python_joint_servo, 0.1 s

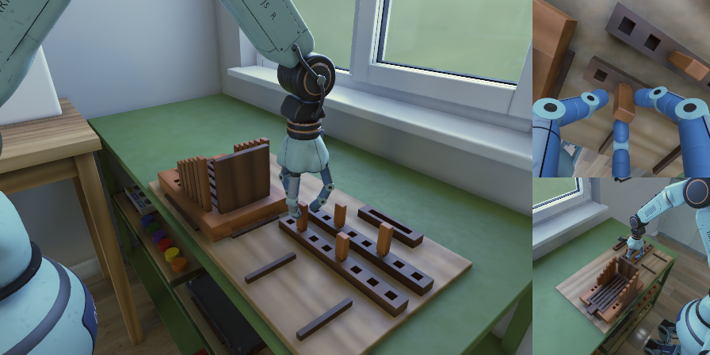R joints 9 28 106 3 38 79, 459 -78 92, 0 0 -100, 0 -100 0, 32, tips 0 -24 147, 21 12 146, -21 12 146. Torso joints 270. Base. Camera 72 -510 466, 51 72 -47, 81 -58 -2
arm.servo_j([0.164, 0.489, 1.856, 0.046, 0.655, 1.376])
arm.gripper.move(0.032)
arm.move_thumb(0.000, -0.024, 0.147)
arm.move_index(0.021, 0.012, 0.146)
arm.move_middle(-0.021, 0.012, 0.146)
torso.move(0.270)
base.move(0.000, 0.000, 0.000)

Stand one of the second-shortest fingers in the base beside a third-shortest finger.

arm.servo_j([0.160, 0.488, 1.855, 0.031, 0.659, 1.383])
arm.gripper.move(0.017)
arm.move_thumb(0.000, -0.019, 0.147)
arm.move_index(0.012, 0.007, 0.146)
arm.move_middle(-0.013, 0.007, 0.146)
